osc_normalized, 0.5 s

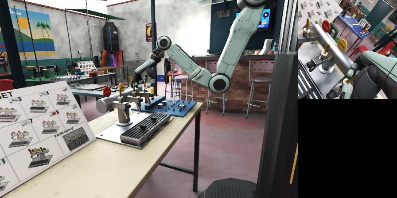R 583 63 963, -4 0 -100, 99 16 -4, 11, tips 23 34 129, 24 77 131, 8 52 86, -13 49 77. Base. Camera 261 948 1149, 31 -92 -25, -95 -31 -4

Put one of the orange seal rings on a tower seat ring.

[0.000, 0.000, 0.067, 0.000, 0.000, 0.000, 0.81, 0.000, -0.007, 0.000, 0.000, 0.002, -0.006, 0.000, 0.000, 0.007, 0.000, -0.001, 0.006, 0.000, 0.000, 0.000]
